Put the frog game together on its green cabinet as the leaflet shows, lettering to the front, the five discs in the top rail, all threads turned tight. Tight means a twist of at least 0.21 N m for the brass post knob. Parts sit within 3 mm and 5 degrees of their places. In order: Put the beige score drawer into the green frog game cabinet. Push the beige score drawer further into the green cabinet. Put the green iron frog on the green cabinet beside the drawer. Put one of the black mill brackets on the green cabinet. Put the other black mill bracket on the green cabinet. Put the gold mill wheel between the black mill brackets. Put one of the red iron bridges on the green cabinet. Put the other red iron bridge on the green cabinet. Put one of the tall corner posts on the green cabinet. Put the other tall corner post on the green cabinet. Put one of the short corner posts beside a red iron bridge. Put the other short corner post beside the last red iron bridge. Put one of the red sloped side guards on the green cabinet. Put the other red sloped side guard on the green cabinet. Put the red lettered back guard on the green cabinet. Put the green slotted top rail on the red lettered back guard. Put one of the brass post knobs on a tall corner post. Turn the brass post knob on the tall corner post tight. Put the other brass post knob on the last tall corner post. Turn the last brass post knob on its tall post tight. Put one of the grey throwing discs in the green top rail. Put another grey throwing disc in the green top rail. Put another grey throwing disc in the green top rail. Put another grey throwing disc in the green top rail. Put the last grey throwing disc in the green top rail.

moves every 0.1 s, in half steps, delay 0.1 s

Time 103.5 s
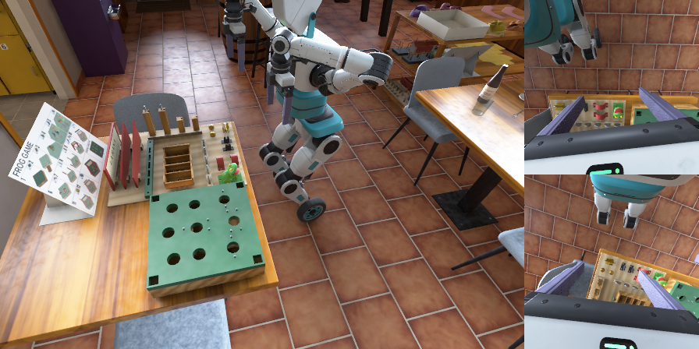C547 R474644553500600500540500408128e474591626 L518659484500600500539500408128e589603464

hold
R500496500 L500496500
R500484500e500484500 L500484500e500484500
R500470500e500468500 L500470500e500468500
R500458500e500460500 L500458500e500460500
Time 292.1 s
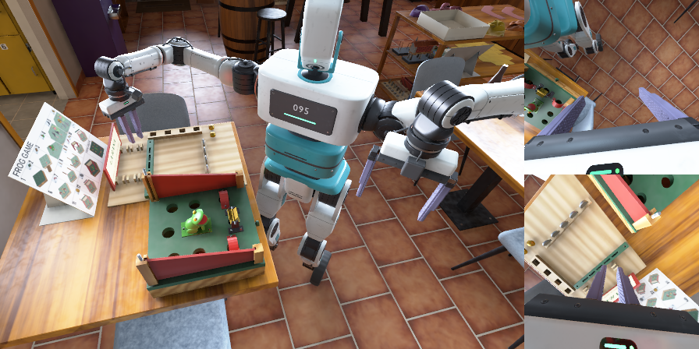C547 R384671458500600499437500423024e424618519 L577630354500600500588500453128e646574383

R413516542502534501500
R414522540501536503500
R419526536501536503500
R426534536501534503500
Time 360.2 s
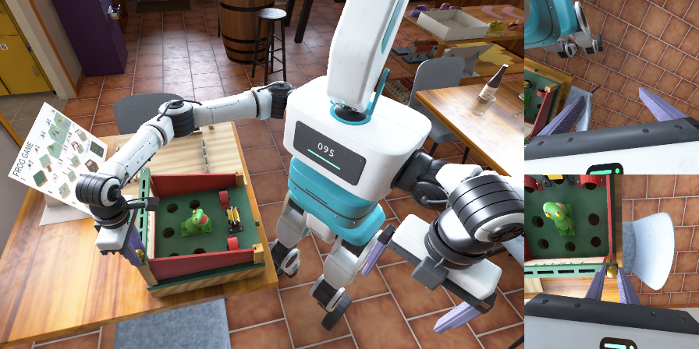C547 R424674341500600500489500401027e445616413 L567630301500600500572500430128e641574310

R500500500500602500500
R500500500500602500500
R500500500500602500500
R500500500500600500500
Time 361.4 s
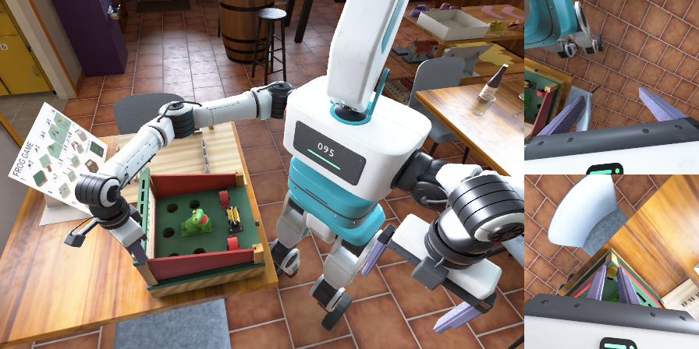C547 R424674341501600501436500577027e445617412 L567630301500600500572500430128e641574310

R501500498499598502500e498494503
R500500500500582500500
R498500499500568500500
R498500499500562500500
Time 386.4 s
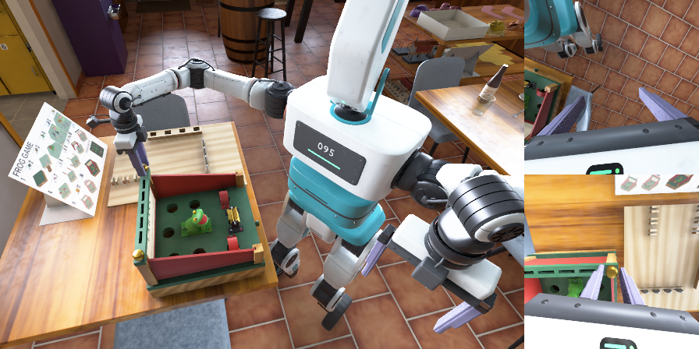C547 R405673419500600500474500597037e447618480 L567630301500600500572500430128e641573311

R500500500498396499500
R500500500498396499500
R500500500500394500500
R500500500500394500500
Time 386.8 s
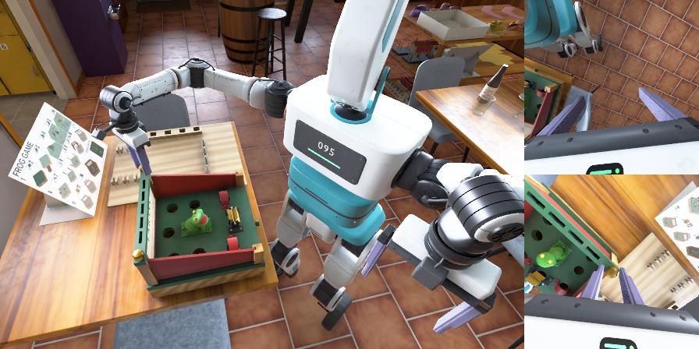C547 R405673419500600500412500548037e447618480 L567630301500600500572500430128e641573311

R500500500500394500500
R500500500500396500500e500494500 Le499500502
R500500500500396500500
R500500500500394500500
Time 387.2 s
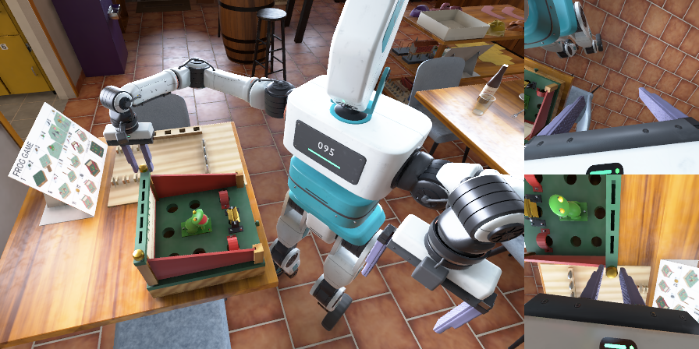C547 R405673419500600500405500469037e447618480 L567630301500600500572500430128e641573311

R500500500500394500500
R500500500500396500500
R500500500500396500500
R500500500500394500500
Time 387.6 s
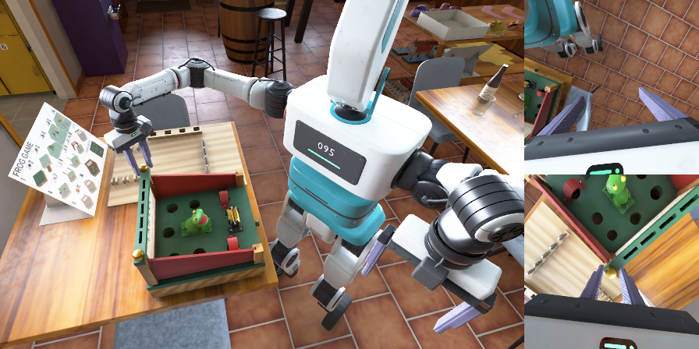C547 R405673419500600500457500410037e447618480 L567630301500600500572500430128e641573311

R500500500500394500500
R500500500500394500500
R500500500500394500500e500494500 Le499500502
R500500500500404500463 Le500506496
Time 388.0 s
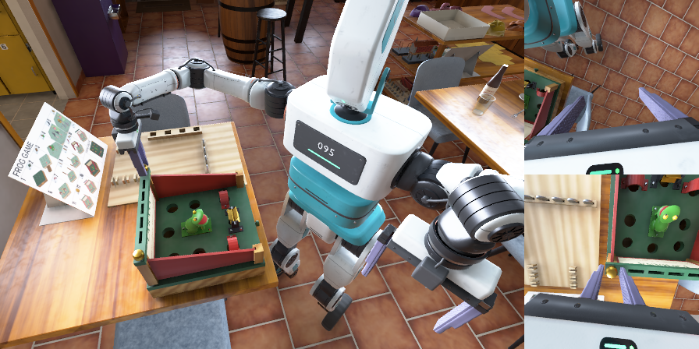C547 R405673419500600500536500407037e447618480 L567630301500600500572500430128e641573311

R500500500500446500500
R500502500502494501500
R500502500502546501500
R500502500500586500500
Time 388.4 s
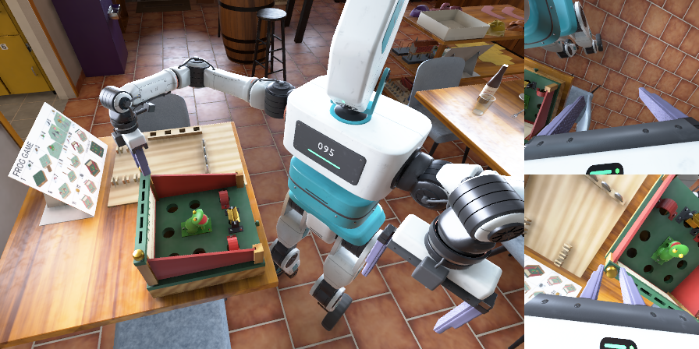C547 R405673419500600500559500419027e447618480 L567630301500600500572500430128e641573310

R500502500500602500500
R500502500500604500500
R500500500500604500500
R500500500500604500500
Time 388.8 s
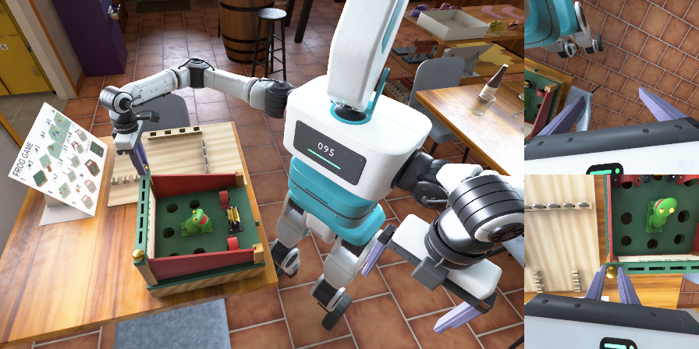C547 R405673419500600500486500401027e447618480 L567630301500600500572500430128e641573310

R500500500500604500500
R500500500500604500500
R500500500500604500500
R500500500500604500500e501494503 Le500502500
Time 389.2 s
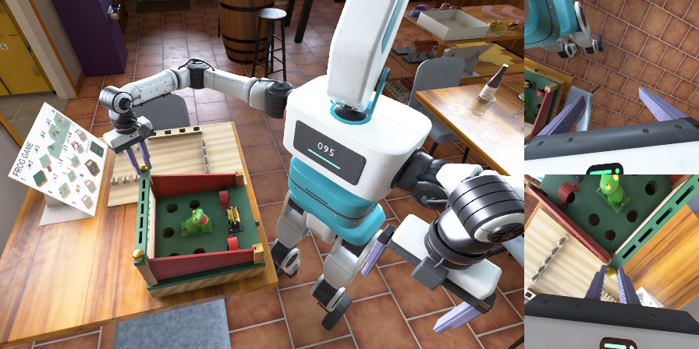C547 R405673419500600500419500441027e447619480 L567630301500600500572500430128e641573310

R500500500500604500500
R500500500500604500500
R500500500500604500500
R500500500500604500500
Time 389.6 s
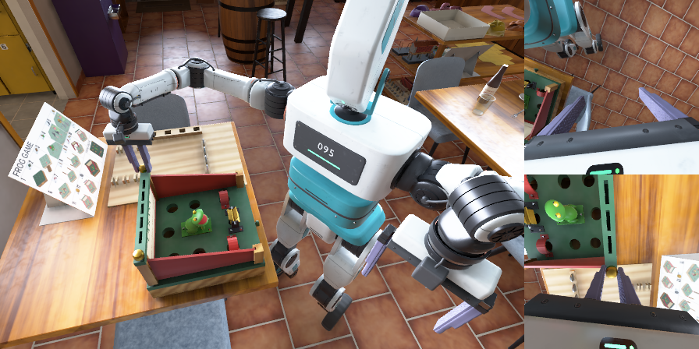C547 R405673419500600500401500517027e447618480 L567630301500600500572500430128e641574310

R500500500500604500500
R500500500500604500500
R500500500500604500500
R500500500500604500500
